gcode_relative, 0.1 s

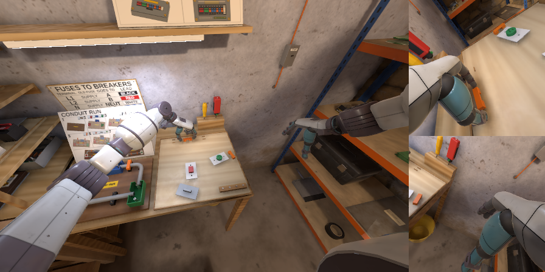R 501 -481 1063, 0 0 -100, 100 0 0, 119, tips 21 -14 152, 30 130 154, 6 130 155. L 769 14 890, 0 0 -100, -10 100 0, 43, tips 21 -14 153, 21 -101 155, 9 -54 93. Base. Head -8 45. Camera 140 -11 1526, 70 -10 -71, -14 -99 0

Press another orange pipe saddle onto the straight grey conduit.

T2 G91 G1 X0.0 Y0.0 Z0.0 A0.0 B0.0 C0.0 S43.1
